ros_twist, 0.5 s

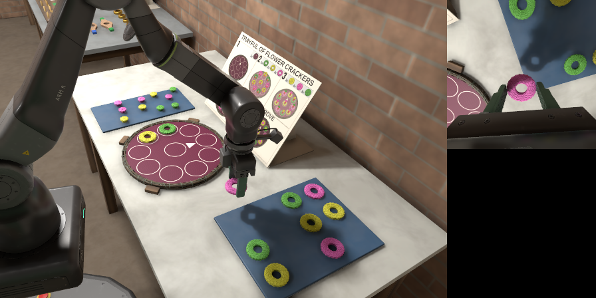R 561 0 99, 0 0 -100, 0 -100 0, 57. Base. Camera 331 -606 739, 23 74 -63, 96 -26 4

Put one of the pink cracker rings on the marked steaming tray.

twist: {linear: {x: -0.156, y: 0.193, z: 0.000}, angular: {x: 0.00, y: 0.00, z: 0.00}}
gripper: {position: 0.055}
cmd_vel: {linear: {x: 0.000, y: 0.000}, angular: {z: 0.000}}
